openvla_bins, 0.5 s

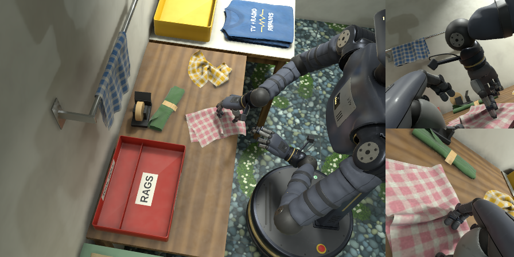R 149 -48 1592, -4 54 84, -86 -45 26, 47, tips 15 16 124, 24 77 125, 6 78 125, -10 40 66, -21 40 59. L 256 26 1484, -73 -21 66, 46 55 69, 47, tips 15 -16 124, 23 -78 125, 6 -78 125, -10 -40 66, -21 -39 60. Base. Camera 2099, 3 -54 -84

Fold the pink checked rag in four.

134 135 124 127 145 154 124 128 128 128 128 129 129 127 128 128 128 128 128 128 128 128 128 128 128 128 128 128 125 128 128 128 128 128 128 128 128 128 128 128 128 128 128 128 128 128 128
